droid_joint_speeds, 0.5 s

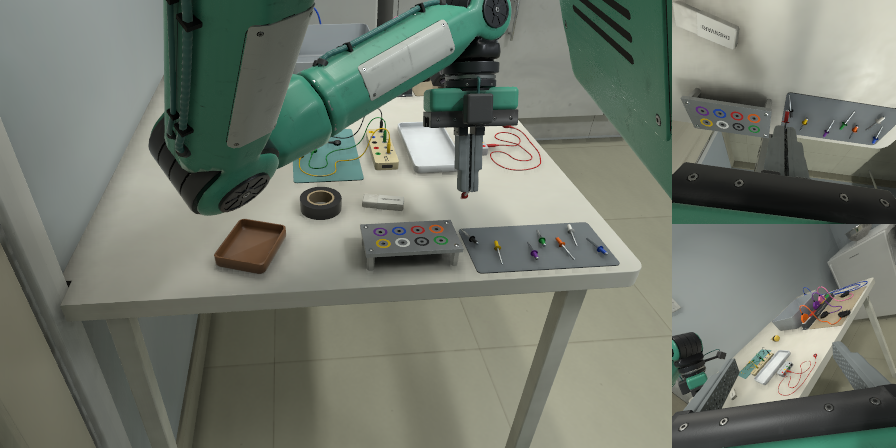R joints 6 28 -2 95 -73 55 -53, 611 -251 209, 55 83 -7, 76 -53 -38, 110. L joints 27 22 -46 102 56 -115 64, 420 105 81, -39 -6 -92, 14 -99 0, 2. Torso joints 733. Camera -197 226 447, 81 7 -58, 9 -100 0

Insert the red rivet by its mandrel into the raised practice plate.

[0.00, 0.00, 0.00, 0.01, 0.00, 0.00, 0.01, 0.00, 0.42, 0.13, -0.40, -0.54, 0.86, -0.01, -0.15, 1.00, -0.002]
